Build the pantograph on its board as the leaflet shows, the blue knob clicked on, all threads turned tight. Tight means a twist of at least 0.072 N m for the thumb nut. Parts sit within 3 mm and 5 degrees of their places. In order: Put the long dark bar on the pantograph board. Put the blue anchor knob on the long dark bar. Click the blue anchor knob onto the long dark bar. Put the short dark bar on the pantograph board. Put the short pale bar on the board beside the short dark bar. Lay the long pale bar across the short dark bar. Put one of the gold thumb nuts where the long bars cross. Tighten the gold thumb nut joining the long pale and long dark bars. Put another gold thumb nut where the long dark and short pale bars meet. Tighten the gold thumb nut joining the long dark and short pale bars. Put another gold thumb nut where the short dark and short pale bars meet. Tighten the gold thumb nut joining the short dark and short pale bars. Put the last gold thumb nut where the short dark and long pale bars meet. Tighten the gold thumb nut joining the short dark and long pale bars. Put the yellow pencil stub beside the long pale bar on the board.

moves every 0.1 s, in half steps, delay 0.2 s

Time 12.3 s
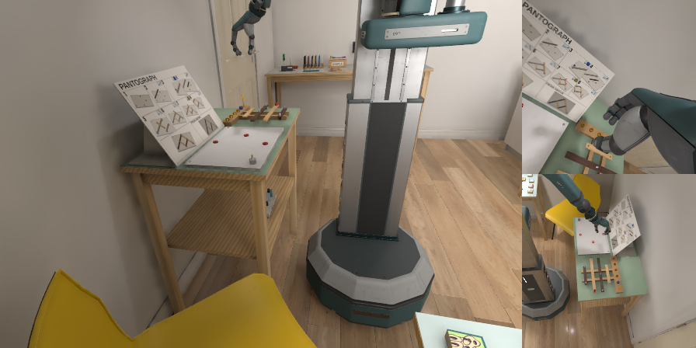C527 R482517543500600500409500542034t515522624i521572626m504572626e565401509

R500542500e500542500
R500540500e501542498
R500542500e500542500
R500542500e500542500
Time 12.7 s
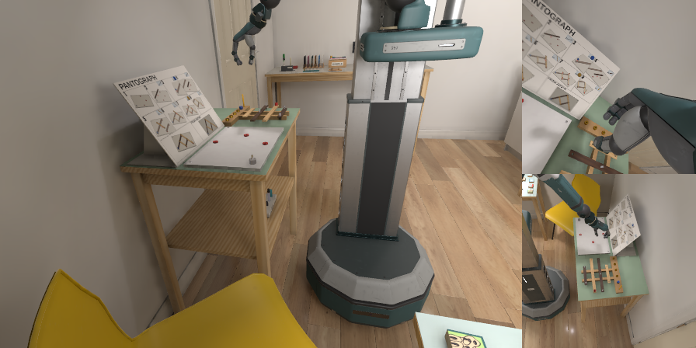C527 R482526543500600500409500542034t515522624i521572626m504572626e565410509

R500544500e500542500
R500542500e501542498
R501542498e500542500
R500538500e501540498
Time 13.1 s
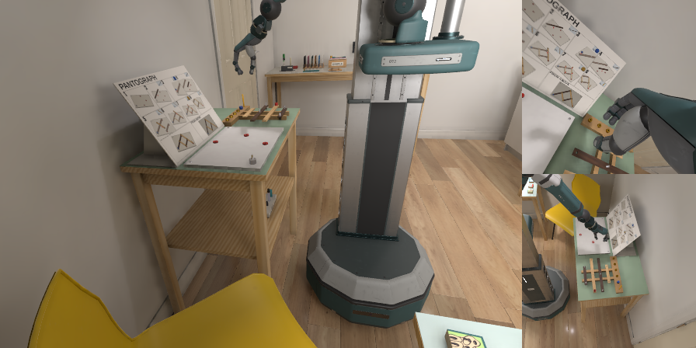C527 R482537543500600500409500542034t515522624i521572626m504572626e564420509

R500542500e500542500
R500544500e500544500
R500546500e499544502
R500542500e500542500
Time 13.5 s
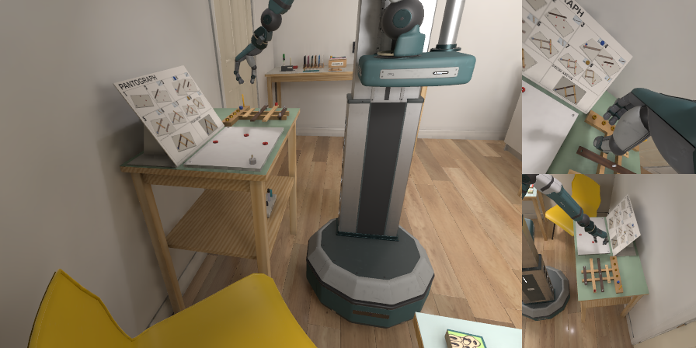C527 R482544543500600500409500542034t515522624i521572626m504572626e565429509

R500540500e500542500
R500540500e501542498
R500542500e500542500
R500542500e500542500
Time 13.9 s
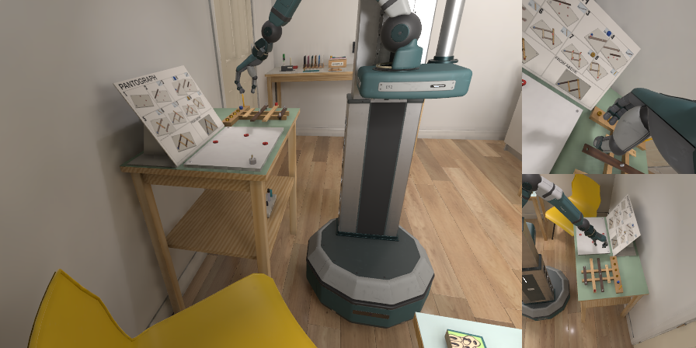C527 R482553543500600500409500542034t515522624i521572626m504572626e565438509

R500542500e500542500
R500540500e501542498
R500536500e504540498
R500530500e508536496
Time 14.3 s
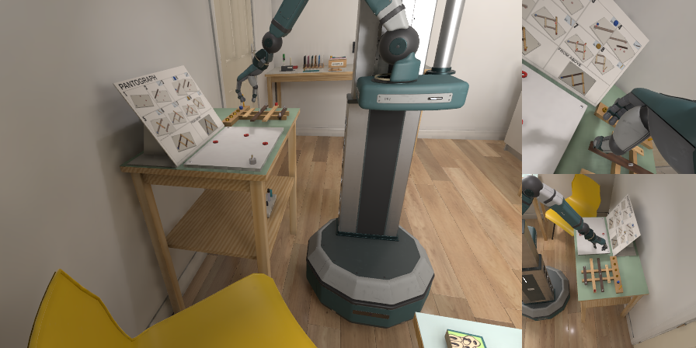C527 R482562543500600500409500542034t515522624i521572626m504572626e565447509

R500522500e504528498
R500516500e501518498
R500510500
hold
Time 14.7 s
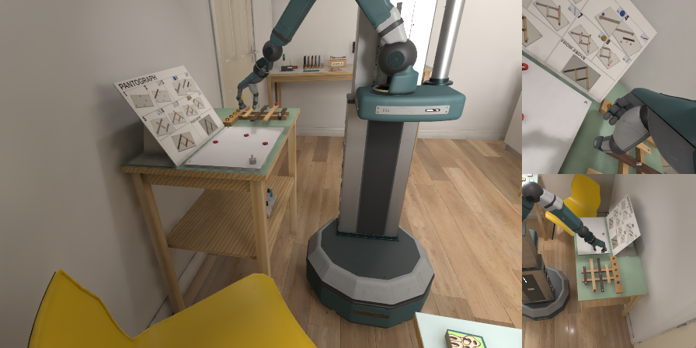C527 R482568543500600500409500542034t515522624i521572626m504572626e566453509

hold
hold
hold
hold
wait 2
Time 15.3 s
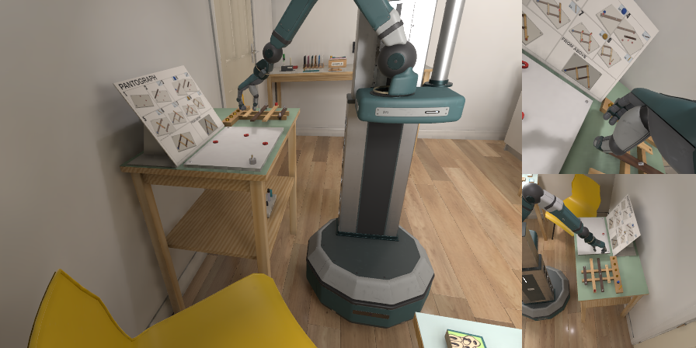C527 R482569543500600500409500542034t515522624i521572626m504572626e565453509

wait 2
B496500500
B485500500
B470500498
B456500497
B447500496
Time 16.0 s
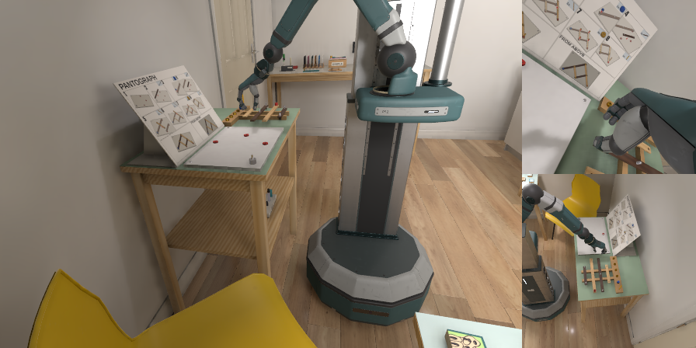C527 R483569549500600500409500542034t515522624i521572626m504572626e567453515

B443500496
B446500496
B453500496
B466500497
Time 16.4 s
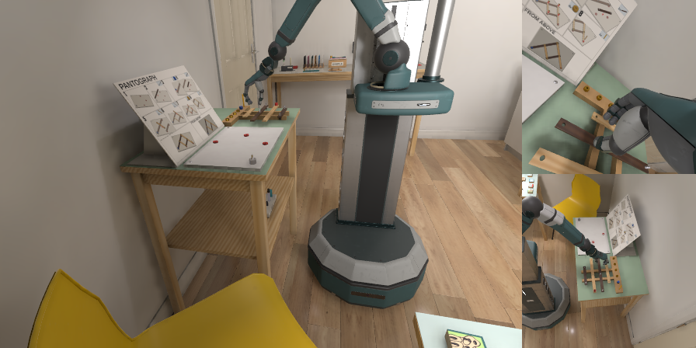C527 R490569576500600500410500544034t515522624i521572626m504572626e572453537

B482500498
hold
hold
hold
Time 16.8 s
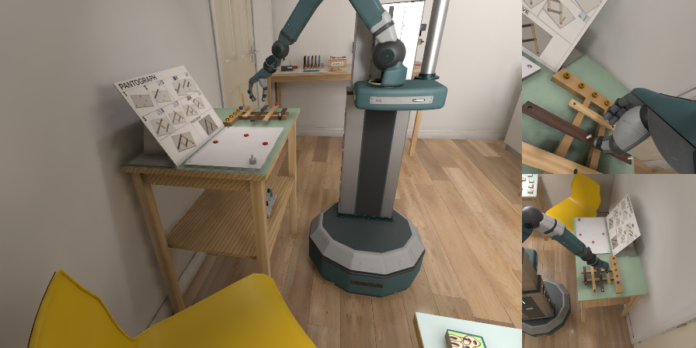C527 R492569583500600500410500544034t515522624i521572626m504572626e575453547

hold
hold
hold
hold
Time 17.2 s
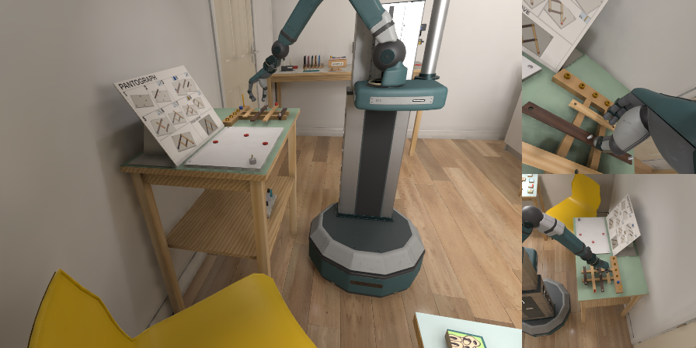C527 R492569583500600500410500544034t515522624i521572626m504572626e575453547

hold
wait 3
R503500500504496501500
R506502499510492503500
R507510501512490505500
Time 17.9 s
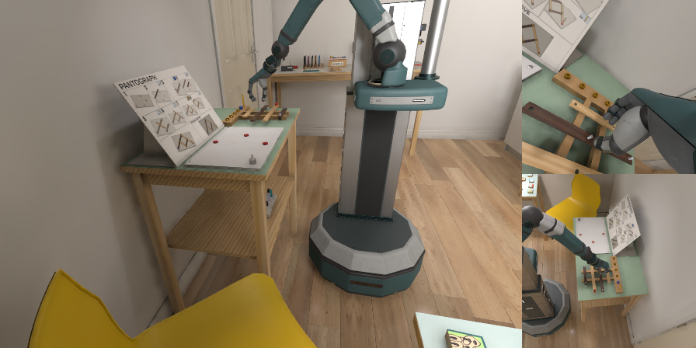C527 R492569583500600500410500544034t515522624i521572626m504572626e575453547

R507520501512490505500
R506528499509492502500
R503530500
R500522500
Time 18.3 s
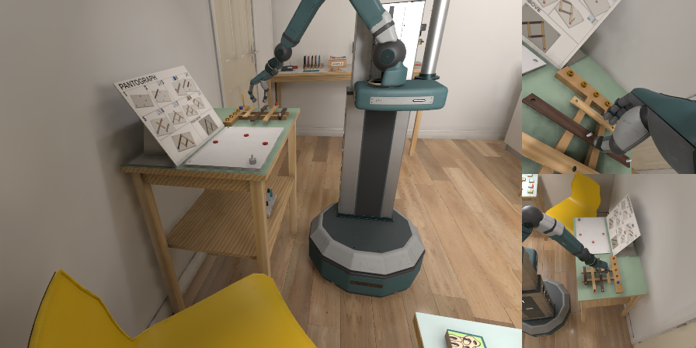C527 R493572583497600508407494537034t515522624i521572626m504572626e574454547

hold
hold
hold
hold
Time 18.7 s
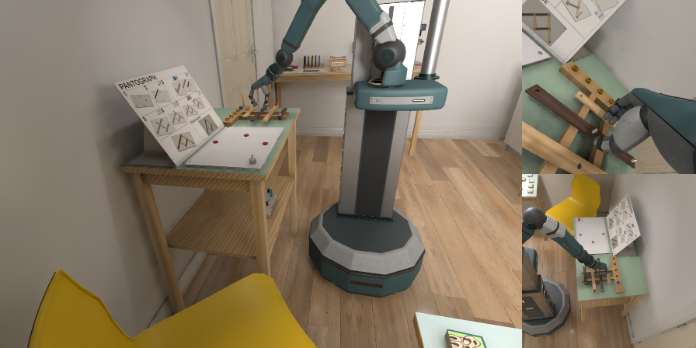C527 R493575583496600509407494536034t515522624i521572626m504572626e572455548

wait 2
R501518498
R501536498
R500544500
R500536500
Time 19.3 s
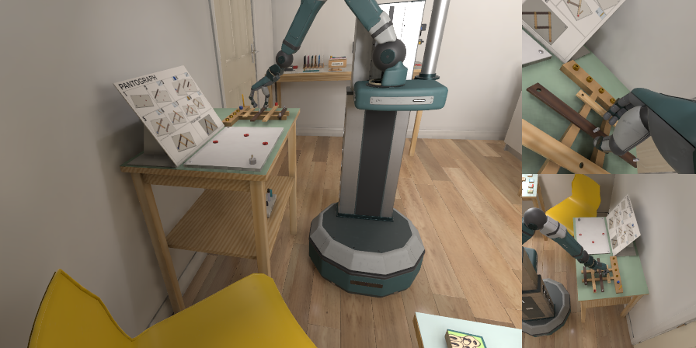C527 R493579583497600509407494536034t515522624i521572626m504572626e570457549

R500520500
hold
hold
R500500500
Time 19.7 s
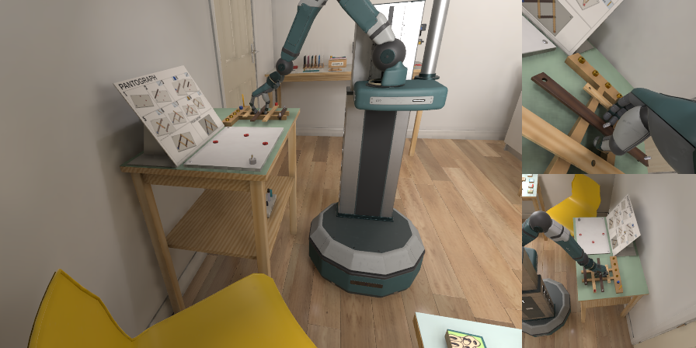C527 R493584583497600509407494536034t515522624i521572626m504572626e567459551

Rt500508500i500495500m500495500
Rt499507501i501496501m500496501
Rt499507501m500496501
Rt500508500i500496501m500495500
Ri500496500m500494499
Ri500495500m500494499
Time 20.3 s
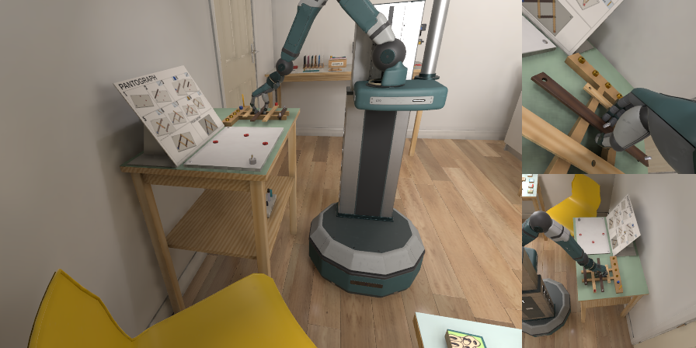C527 R493584583497600509407494536023t514529625i522568627m504568627e567459551

Rt501506499i500494499m500493499
Ri499493498m500493498
Rt500507498i499493498m500492497
Rt499508498m500492497
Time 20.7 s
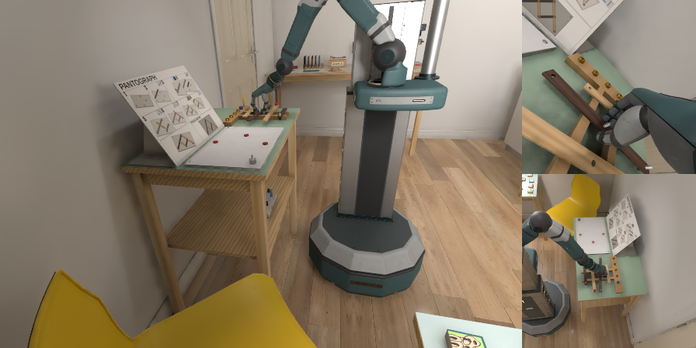C527 R493584583497600509407494536016t515532625i522563627m504563626e567459551

Rt499509498m500493497
Rt499511497
hold
R500496500
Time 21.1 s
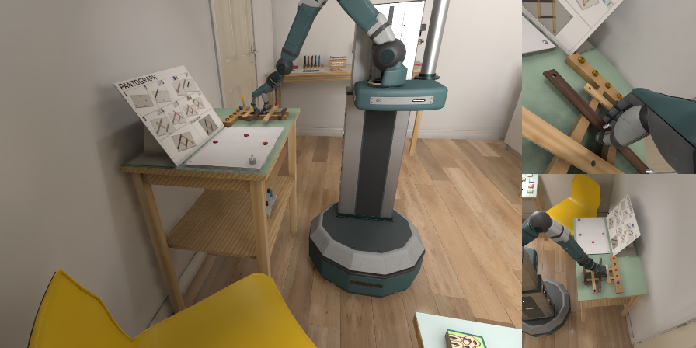C527 R493584583497600509407494536015t515531626i521562626m504561626e567459551

R500474500
R500450500
R501440498
R500446500
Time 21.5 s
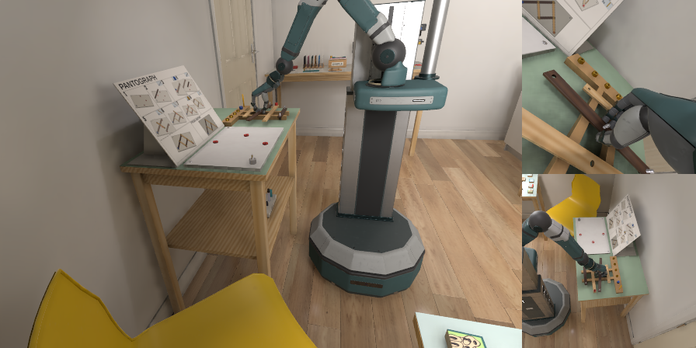C527 R493581583496600509407494536015t515531625i521562626m504561625e570457549

R500468500
hold
R500500500
hold
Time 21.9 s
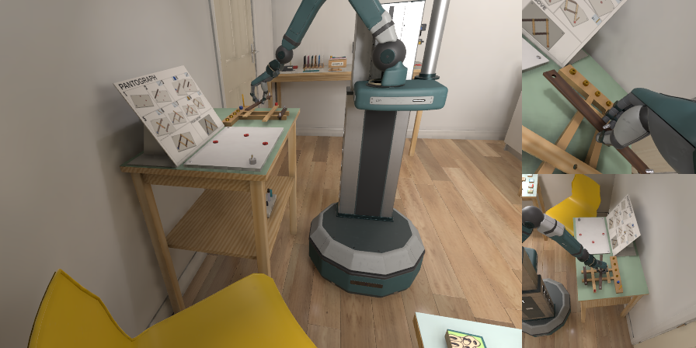C527 R493572583496600509407494536015t515531625i521562626m504561625e574453547

hold
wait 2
B497500500
B488500500
B474500500
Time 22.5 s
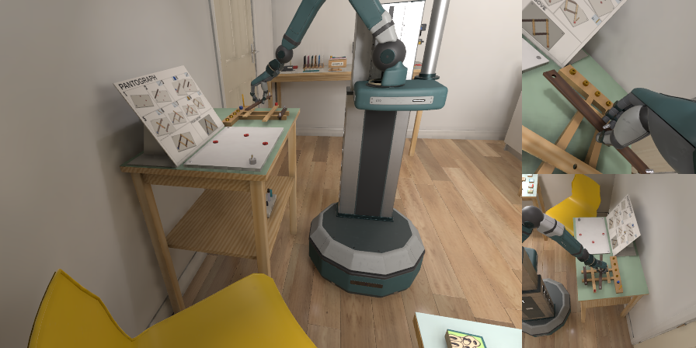C527 R493572583497600509407494536015t515531625i521562626m504561625e574453547

B461500499
B450500499
B443500499
B438500499
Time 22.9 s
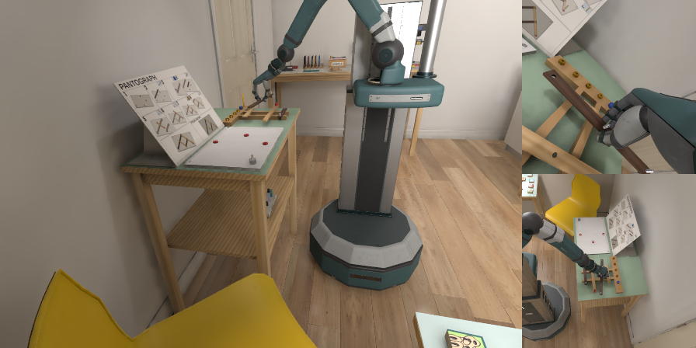C527 R498572601497600509407494536015t515531625i521562626m504561625e578453562

B437500499
B439500499
B444500499
B452500500
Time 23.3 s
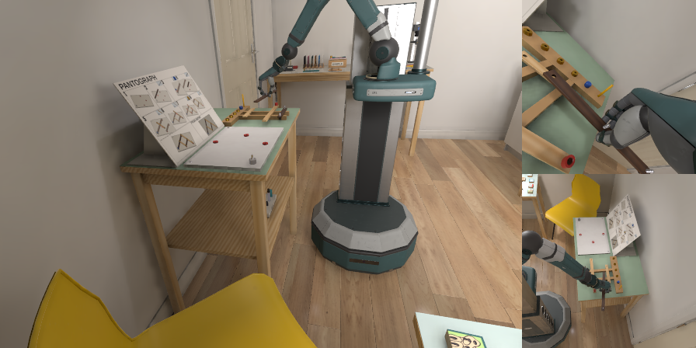C527 R504572624497600509407494536015t515531625i521562626m504561625e585453587

B462500500
B476500500
B489500500
hold
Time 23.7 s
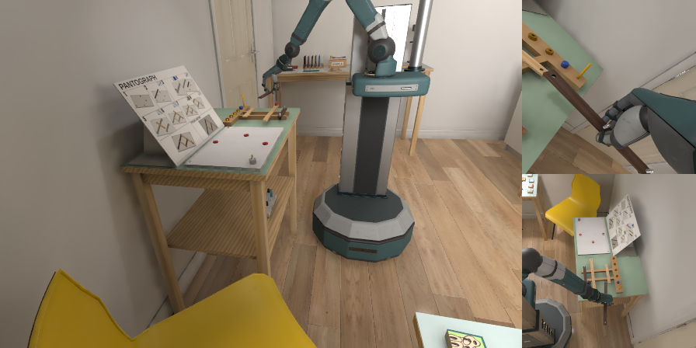C527 R508572640496600508407494536015t515531625i521562626m504561625e589453604

hold
hold
hold
hold
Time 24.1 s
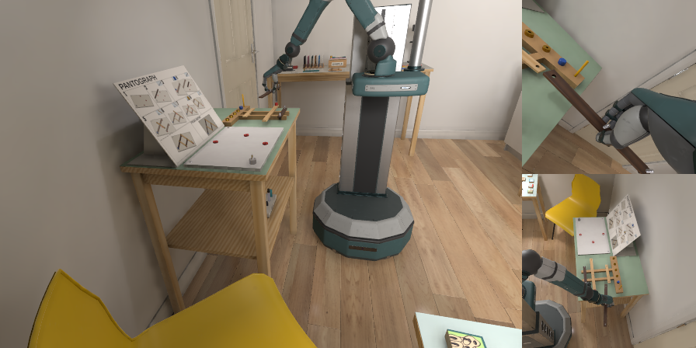C527 R508572640497600509407494536015t515531625i521562626m504561625e589453604

hold
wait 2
R493494474500494500500
R486490444500488500500
R481494417500482500500
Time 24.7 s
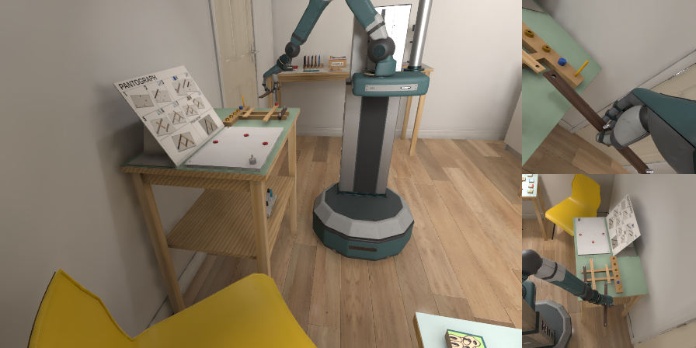C527 R508571638496600509406494535015t515531625i521562626m504561625e589453603

R478498401500478500500
R475500392498476499500
R474500387498476499500
R472502386497476500500
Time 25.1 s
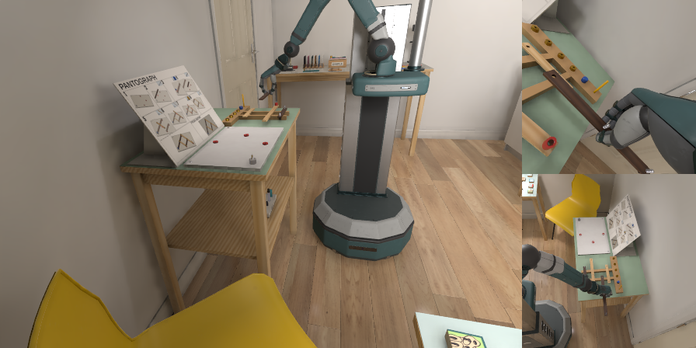C527 R503570619496600508402494520015t515531625i521562626m504561625e589452597

R473502385499476502500
R475500386499476502500
R473500385498476499500
R472500386498476499500
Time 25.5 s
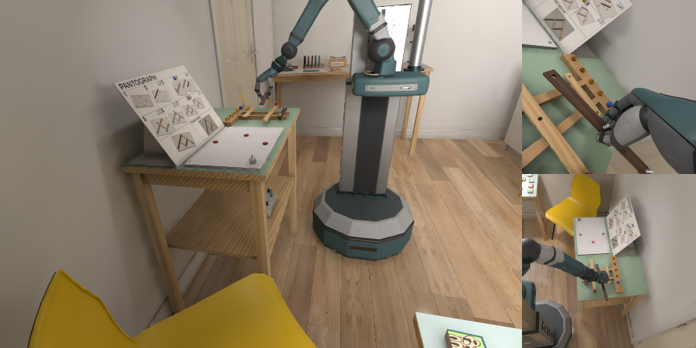C527 R498571596494600507400494503015t515531625i521562626m504561625e587452589

R472500386498478499500
R475500386499478502500
R475500386499478502500
R475500386500478500500
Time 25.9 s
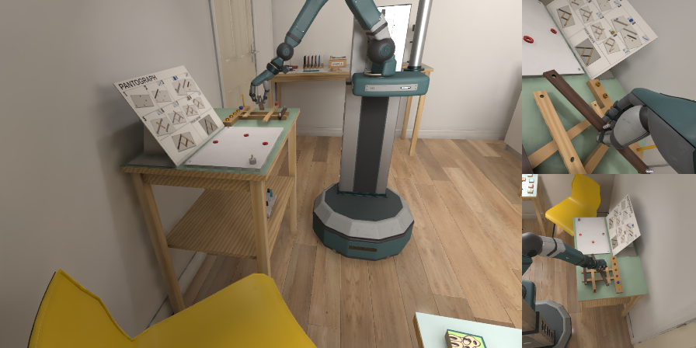C527 R493571573494600506401495486015t515531625i521562626m504561625e583454581

R475500386498480499500
R475500386497480500500
R476500387499480502500
R475500386500482500500
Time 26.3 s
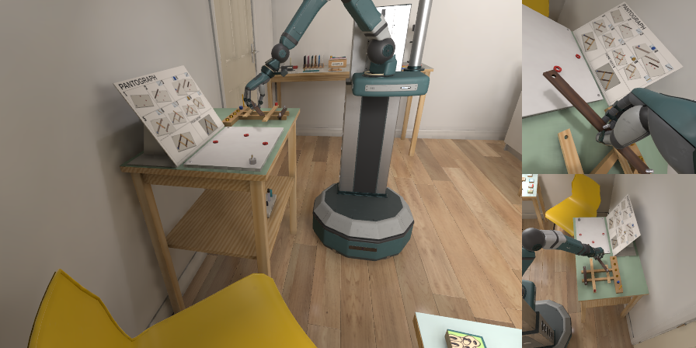C527 R487571550493600504404495471015t515531625i521562626m504561625e579458573

R475500386498482499500
R476502387500484500500
R478500388499484502500
R476500387499484502500
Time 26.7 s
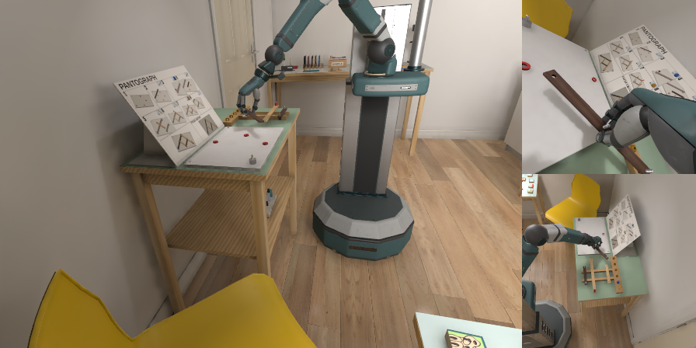C527 R482571526493600504409496458015t515531625i521562626m504561625e574464564

R475500389500484500500
R477500390500486500500
R475500389499486502500
R475500389499488502500
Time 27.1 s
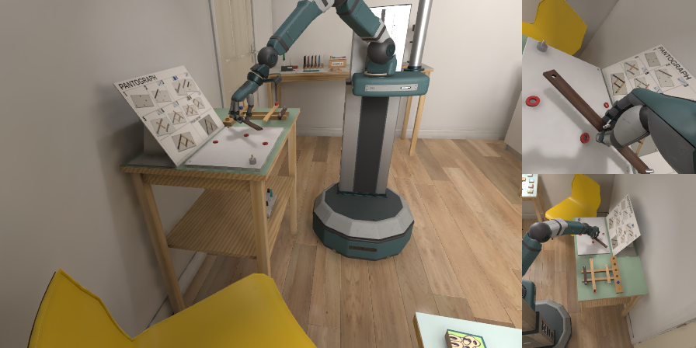C527 R476571500493600503415496447015t515531625i521562626m504561625e570473554

R477502390500488500500
R477504393500488500500
R479508403499490502500
R486524432499494502500
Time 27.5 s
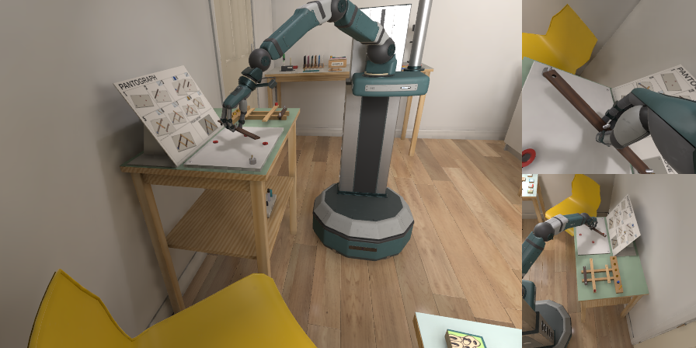C527 R472572480494600503420496440015t515531625i521562626m504561625e565488543

R492536465
R497528487
R498510496499500502500
hold
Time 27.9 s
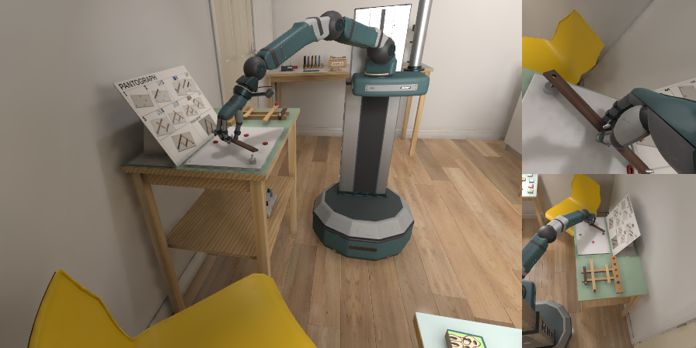C527 R469577470494600502422496438015t515531625i521562626m504561625e563500538

hold
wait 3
R497500503
R495502503499500502500
R495504503
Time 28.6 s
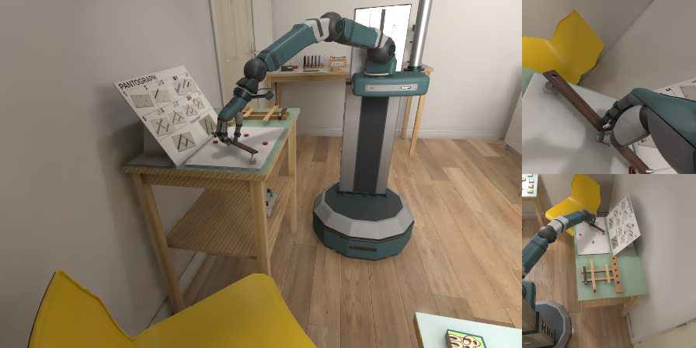C527 R469578470493600501422495438015t515531625i521562626m504561625e563500538

R499506502
R500506500500500500500
R500506500
R500506500
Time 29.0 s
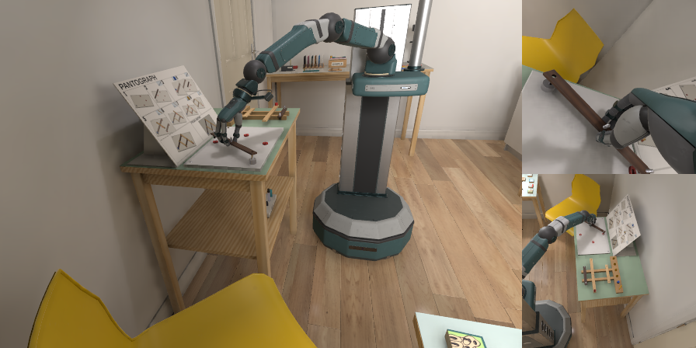C527 R469579471492600501422495438015t515531625i521562626m504561625e562500538

R500508500
R500510500
R500510500
R500508500
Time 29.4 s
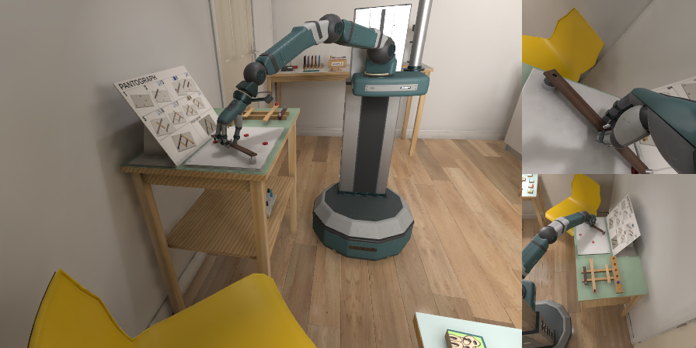C527 R469581471492600501422495438015t515531625i521562626m504561625e562501538

R500508500
R500506500
hold
hold
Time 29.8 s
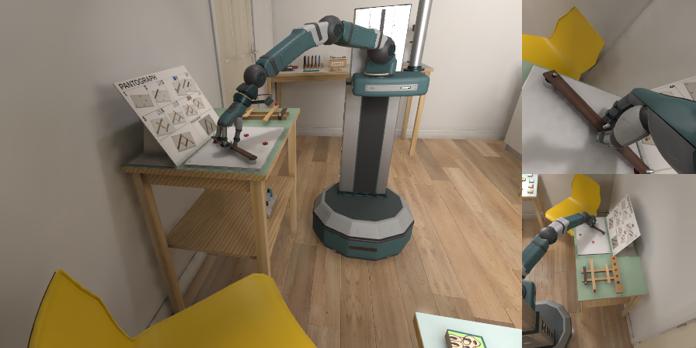C527 R468582471492600501422495438015t515531625i521562626m504561625e562502538

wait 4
Rt500503499i500498499m501500500
Rt501500500i500499500m500499500
Rt500498500i500502500m500502500
Rt500496500i500504500m499504500
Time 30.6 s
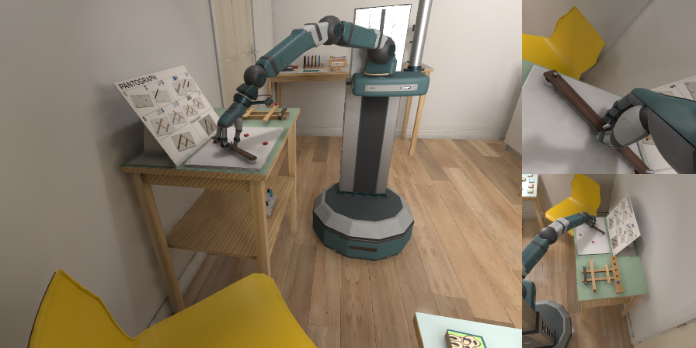C527 R468582471492600501422495438016t515530625i521562626m504561626e562502538

Rt500491499i500510499m500511499
hold
Rt500495499i500506500m501506500
Rt500499499i500501500
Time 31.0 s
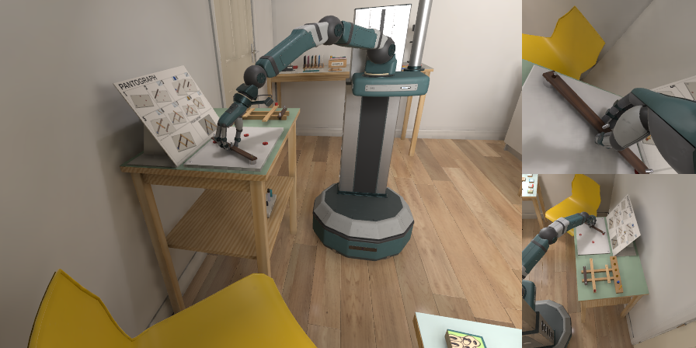C527 R468582471492600501422495438028t515524625i521568626m503568625e562502538

Rt500501500
hold
Rt500501500
hold
R500496500
R500486500
